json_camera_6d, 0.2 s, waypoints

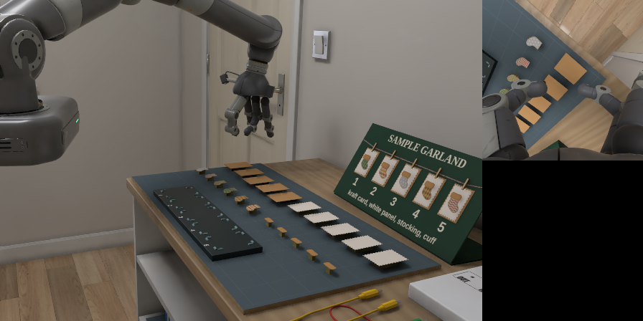R -1 -73 1451, -23 95 19, 49 -5 87, 48, tips 0 -37 158, 30 123 159, 0 34 160, -30 123 159. Base. Camera 427, 2 -96 -26
{"arm": {"position": [-0.001, -0.073, 1.451], "rotation": [-0.838, -0.294, 0.460, 0.494, -0.050, 0.868], "gripper": 0.048, "thumb": [0.000, -0.037, 0.158], "index": [0.030, 0.123, 0.159], "middle": [0.000, 0.034, 0.160], "ring": [-0.030, 0.123, 0.159]}, "base": [0.000, 0.000, 0.000]}

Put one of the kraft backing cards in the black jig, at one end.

{"arm": {"position": [-0.001, -0.065, 1.455], "rotation": [-0.969, -0.245, 0.039, 0.082, -0.168, 0.982], "gripper": 0.048, "thumb": [0.000, -0.037, 0.158], "index": [0.030, 0.126, 0.157], "middle": [0.000, 0.034, 0.159], "ring": [-0.030, 0.126, 0.157]}, "base": [0.000, 0.000, 0.000]}
